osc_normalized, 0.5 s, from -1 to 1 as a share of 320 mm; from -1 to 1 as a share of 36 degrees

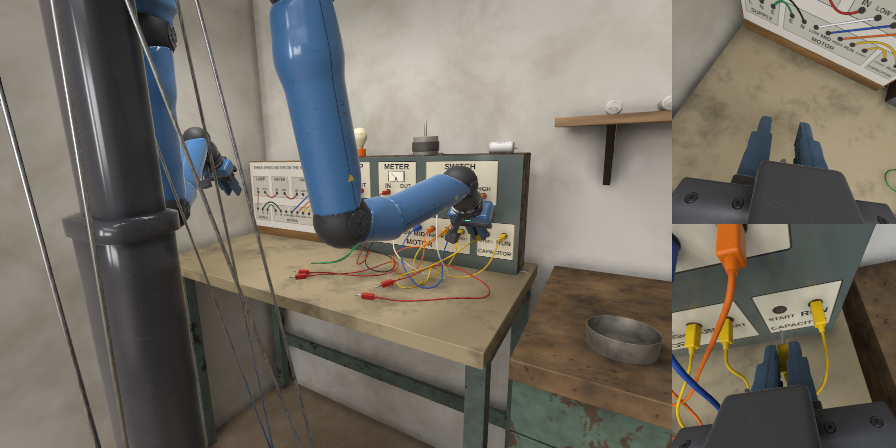R 598 -327 124, 74 0 -67, 0 -100 0, 12. L 415 418 232, 64 20 -74, 30 -95 0, 27. Base. Camera -367 -592 373, 78 59 -22, 59 -80 -5

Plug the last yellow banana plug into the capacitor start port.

[0.057, 0.000, -0.018, 0.000, 0.000, 0.000, 1.00, 0.000, 0.000, 0.000, 0.000, 0.000, 0.000, 0.43, 0.000, 0.000, 0.000]
